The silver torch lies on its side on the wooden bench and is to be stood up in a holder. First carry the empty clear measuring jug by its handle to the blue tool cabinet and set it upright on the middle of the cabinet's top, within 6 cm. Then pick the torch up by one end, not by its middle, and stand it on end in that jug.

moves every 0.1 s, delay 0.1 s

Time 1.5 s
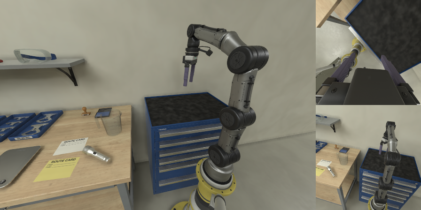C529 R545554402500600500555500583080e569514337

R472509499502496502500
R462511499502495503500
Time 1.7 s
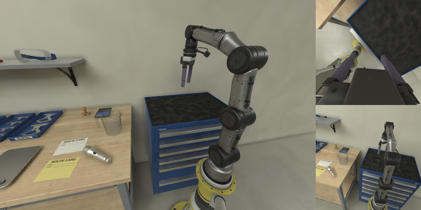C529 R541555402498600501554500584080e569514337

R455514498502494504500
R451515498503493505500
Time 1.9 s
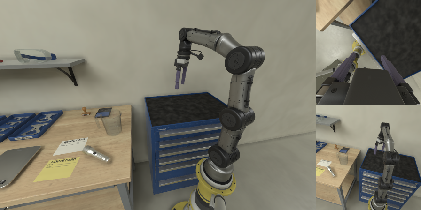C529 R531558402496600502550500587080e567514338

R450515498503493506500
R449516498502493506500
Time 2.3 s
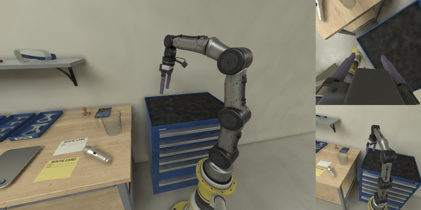C529 R509565401488599505540500592080e562515341

R448515498502493506500
R449516498502493506500
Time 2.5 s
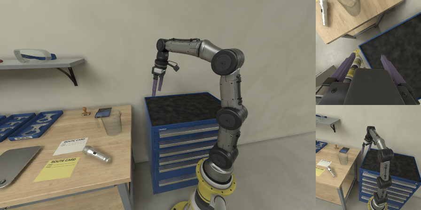C529 R498568400484599506535500594080e559516343

R449515498502493506500
R449515498502493506500
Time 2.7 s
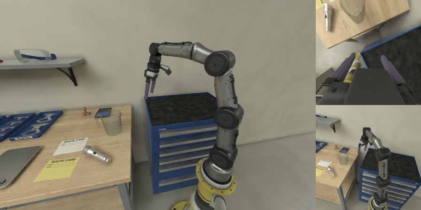C529 R486572400480598506530500595080e554517345

R449515497502493507500
R449515497501493507500
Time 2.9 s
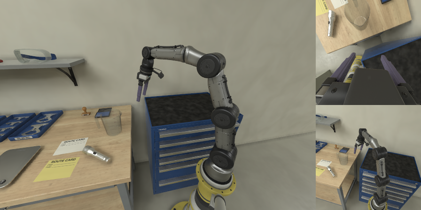C529 R475575399475597507525500597080e548519348

R449515498501493506500
R448516498501493506500
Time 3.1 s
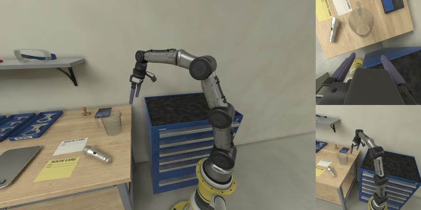C529 R464578398470595506520500598080e543522350

R449515497501493506500
R449515497501493506500
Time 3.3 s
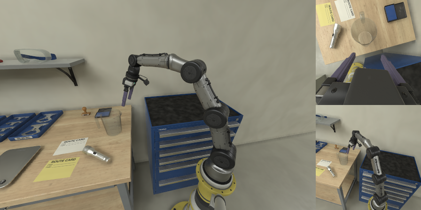C529 R452582398466594505515500599080e536525353

R449515497501493507500
R449515497501494507500
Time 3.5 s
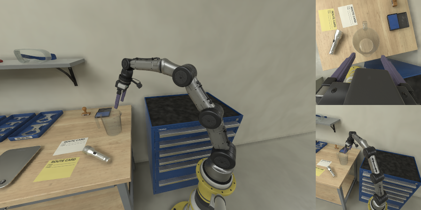C529 R441585397462592504509500600080e529530355

R450514497500494506500
R454514497500494505500
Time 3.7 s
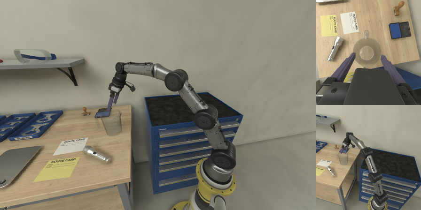C529 R430588396458591502505500600080e521535358

R462512497500494505500
R470508498500496504500
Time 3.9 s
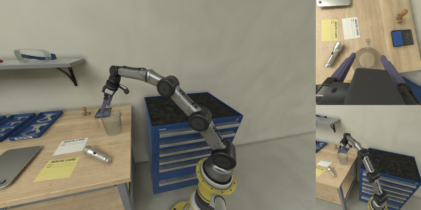C529 R420592395455589500500500600080e514542360

R481505499500498503500
hold
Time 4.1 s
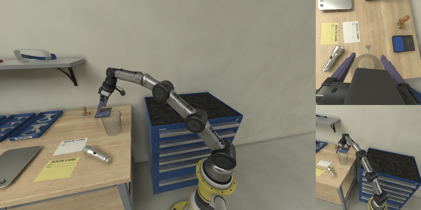C529 R414593395453588498497500600080e509548362

hold
hold
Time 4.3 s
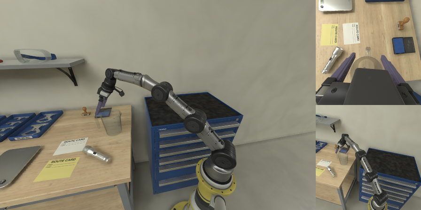C529 R414593395452588498497500600080e508549362

R494508500500500500478
R488517499
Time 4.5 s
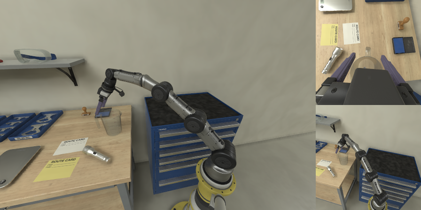C529 R413594395452587499497500600080e508549362

R484527499
R482531499
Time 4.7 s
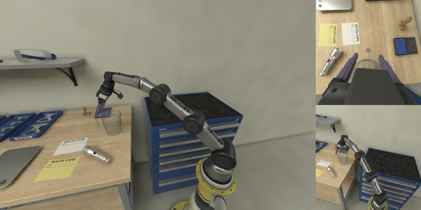C529 R410598395452588498497500600058e506552362

R482533499
R483528499
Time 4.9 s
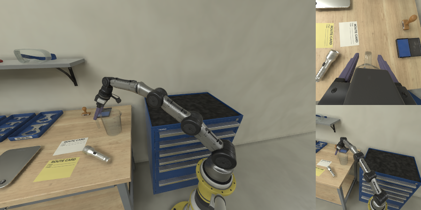C529 R406606394452588498497500600058e502557363

R488521500
R493514500
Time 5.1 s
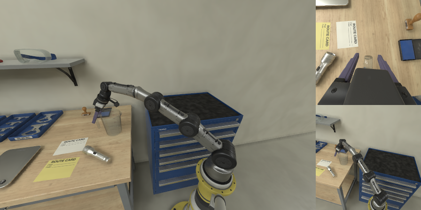C529 R403612394452588498497500600058e499562364

R496506500
hold
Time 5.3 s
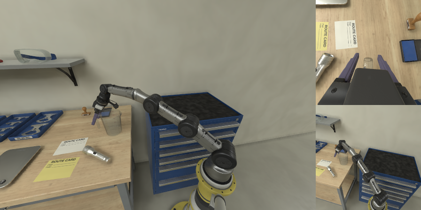C529 R402614394452588498497500600058e498565364

hold
R500500500500500500460
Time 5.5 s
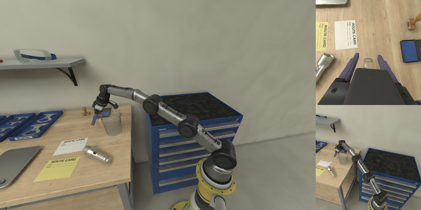C529 R401614394452588498497500600058e497566364

R500500500500500500460
R500500500500500500460
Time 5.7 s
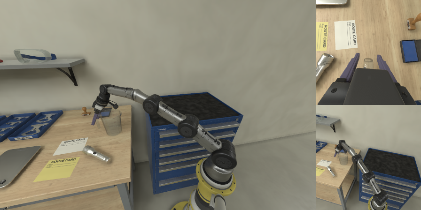C529 R401614394452588498497500600047e497566364

R500500500500500500460
hold
